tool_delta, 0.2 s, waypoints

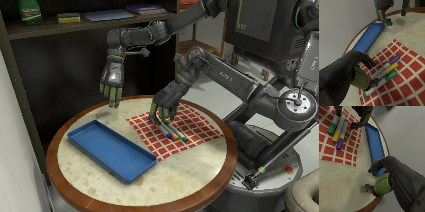R -166 456 808, -23 97 0, 10 3 -99, 34, tips 15 22 124, 24 71 125, 6 71 125, -10 40 66, -21 39 59. L 16 468 708, 1 100 0, 92 -1 40, 34, tips 15 -22 124, 24 -71 125, 6 -71 125, -10 -40 66, -21 -39 60. Base. Camera 1087, 0 51 86, 100 1 0

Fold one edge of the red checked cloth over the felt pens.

R522523487498511484499t500499500i500499500m500500500r500499500l500500500 L500500500500500500501t500500500i500500500m500500500r500500500l500500500 B500500500
